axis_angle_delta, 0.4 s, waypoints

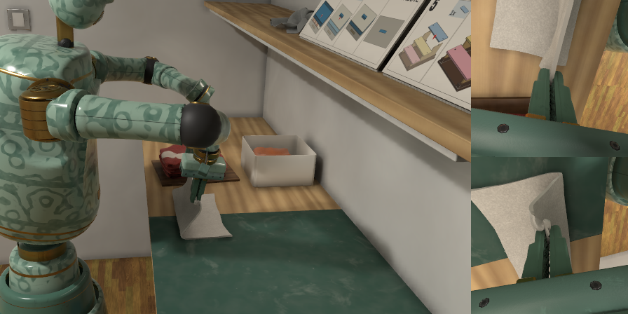R 411 -51 106, -16 14 -98, -99 -8 15, 4. L 415 187 122, -15 -16 -98, -99 1 15, 3. Base. Camera 274 -1309 693, 18 92 -35, 98 -17 5

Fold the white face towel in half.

right position: 2.3 -0.1 -2.2; rotation: -0.44 0.87 0.20 4.6; gripper: 0.0
left position: 2.7 -0.2 -2.6; rotation: 0.38 0.91 -0.14 4.6; gripper: 0.1
base: 0.0 0.0 0.0
